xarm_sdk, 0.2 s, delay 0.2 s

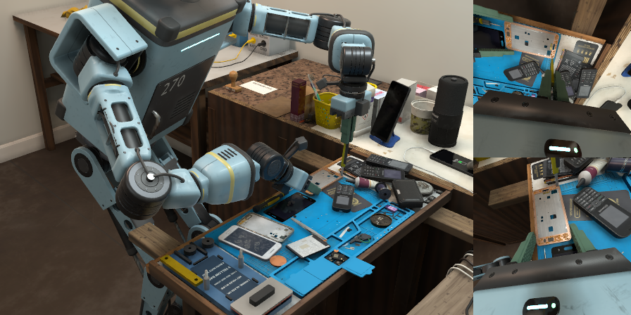R 459 27 781, 20 75 -64, 97 -26 0, 67. L 521 141 886, 0 -3 -100, 27 96 -3, 6. Base. Camera 945 -1145 1535, -45 76 -47, 86 51 0
right.set_servo_cartesian([458.9, 26.8, 780.7, -179.7, -50.4, 74.9])
right.set_gripper_position(514)
left.set_servo_cartesian([521.3, 140.7, 885.7, -178.4, 0.4, 164.5])
left.set_gripper_position(45)
base.move(0.0, 0.0, 0.0)

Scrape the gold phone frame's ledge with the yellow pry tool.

right.set_servo_cartesian([459.7, 27.1, 779.0, -179.6, -50.1, 74.8])
right.set_gripper_position(438)
left.set_servo_cartesian([521.0, 144.6, 891.8, -180.0, -0.2, 159.1])
left.set_gripper_position(1)
